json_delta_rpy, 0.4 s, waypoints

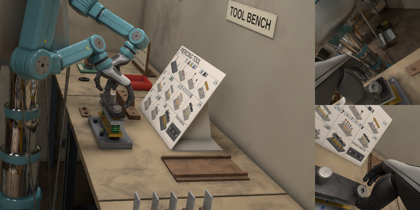R 293 -179 981, 0 0 -100, 87 -50 0, 42, tips 15 18 124, 24 75 125, 7 75 126. L 325 8 984, 0 -1 -100, 100 0 0, 42, tips 16 -19 125, 24 -75 126, 6 -75 125. Base. Camera -370 -1679 1520, 46 83 -31, 89 -44 12

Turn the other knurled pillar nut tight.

{"right": {"position": {"x": -5.5, "y": -32.1, "z": 61.0}, "rotation": {"roll": -0.2, "pitch": 0.1, "yaw": 0.3}, "grip": 0.62, "thumb": {"thumb_x": 0.0, "thumb_y": -9.1, "thumb_z": 0.0}, "index": {"index_x": 0.0, "index_y": 9.1, "index_z": 0.0}, "middle": {"middle_x": 0.0, "middle_y": 9.4, "middle_z": 0.0}}, "left": {"position": {"x": 6.8, "y": 32.2, "z": 60.1}, "rotation": {"roll": 0.3, "pitch": 0.1, "yaw": 0.9}, "grip": 0.62, "thumb": {"thumb_x": 0.0, "thumb_y": 9.1, "thumb_z": 0.0}, "index": {"index_x": 0.0, "index_y": -9.1, "index_z": 0.0}, "middle": {"middle_x": 0.0, "middle_y": -9.1, "middle_z": 0.0}}, "base": {"forward": 0.0, "left": 0.3, "turn_left": 0.0}}
